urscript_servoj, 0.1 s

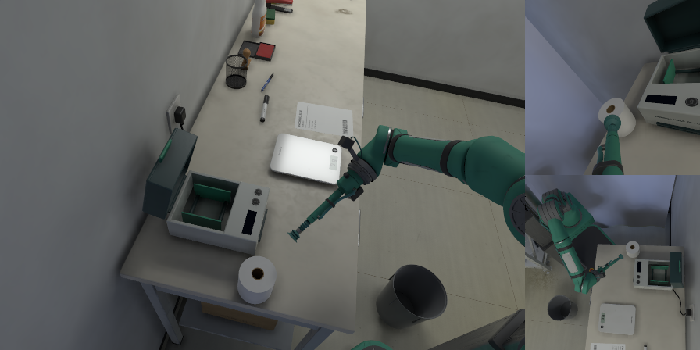R joints 111 32 10 88 17 109 32, 121 -517 132, 88 9 -46, -10 -92 -37, 40. Torso joints 516. Camera 425 -289 813, -40 -48 -79, -84 54 9
servoj([1.9344, 0.5571, 0.1831, 1.5434, 0.2945, 1.9091, 0.5566])
rq_move(0)
set_torso([0.516])

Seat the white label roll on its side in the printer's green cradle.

servoj([1.9709, 0.6416, 0.2122, 1.5137, 0.3051, 1.9819, 0.3196])
